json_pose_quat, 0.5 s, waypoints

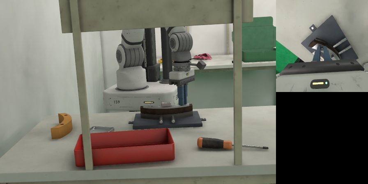R 390 311 923, 0 -1 -100, 94 -35 0, 10. Camera 1737 568 1255, -93 -30 -21, -29 95 -6
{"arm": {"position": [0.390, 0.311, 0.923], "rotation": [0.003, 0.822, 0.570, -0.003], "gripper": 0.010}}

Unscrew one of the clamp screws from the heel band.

{"arm": {"rotation": [-0.002, 0.547, 0.837, -0.005], "gripper": 0.000}}
